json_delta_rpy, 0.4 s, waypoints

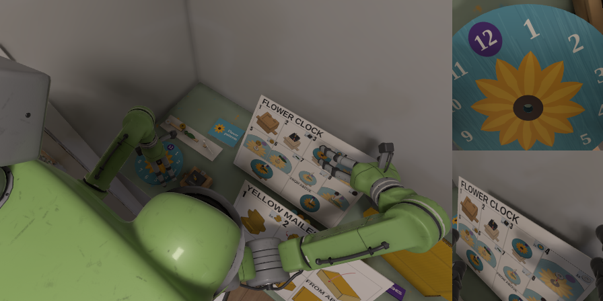R 460 -418 361, 74 35 -57, 43 -90 0, 126, tips 18 -74 147, 18 74 147, -18 74 147, -18 -74 147. L 352 141 83, 0 0 -100, -61 -79 0, 126, tips 19 88 137, 18 -88 137, -18 -88 138, -18 89 137. Base. Camera 39 -274 991, 43 21 -88, 40 -92 -2

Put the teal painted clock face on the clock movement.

{"right": {"position": {"x": 0.0, "y": -0.4, "z": -0.1}, "index": {"index_x": 0.0, "index_y": -0.1, "index_z": 0.0}, "middle": {"middle_x": 0.0, "middle_y": -0.1, "middle_z": 0.0}}, "left": {"position": {"x": 1.2, "y": -73.5, "z": 45.6}, "rotation": {"roll": -0.3, "pitch": 0.0, "yaw": 0.8}, "thumb": {"thumb_x": -0.4, "thumb_y": -14.3, "thumb_z": 7.0}, "index": {"index_x": 0.0, "index_y": 25.5, "index_z": 10.2}, "middle": {"middle_x": 0.0, "middle_y": 26.4, "middle_z": 10.2}, "ring": {"ring_x": 0.0, "ring_y": -27.8, "ring_z": 11.4}}, "base": {"forward": 0.1, "left": 0.0, "turn_left": 0.0}}
